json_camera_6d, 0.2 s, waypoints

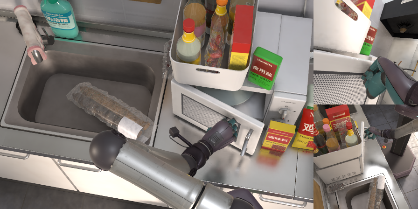R 227 54 1622, 36 -29 88, 69 -56 -47, 0, tips 21 44 80, 18 46 124, 6 43 74, -10 40 66, -22 39 60. Camera 2476, -6 -41 -91
{"arm": {"position": [0.227, 0.054, 1.622], "rotation": [-0.630, -0.776, 0.002, 0.686, -0.558, -0.466], "gripper": 0.000, "thumb": [0.021, 0.044, 0.080], "index": [0.018, 0.046, 0.124], "middle": [0.006, 0.043, 0.074], "ring": [-0.010, 0.040, 0.066], "little": [-0.022, 0.039, 0.060]}}

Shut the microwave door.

{"arm": {"position": [0.244, 0.025, 1.635], "rotation": [-0.649, -0.761, -0.003, 0.677, -0.575, -0.459], "gripper": 0.000, "thumb": [0.021, 0.044, 0.080], "index": [0.017, 0.047, 0.124], "middle": [0.006, 0.044, 0.074], "ring": [-0.010, 0.040, 0.066], "little": [-0.022, 0.039, 0.061]}}
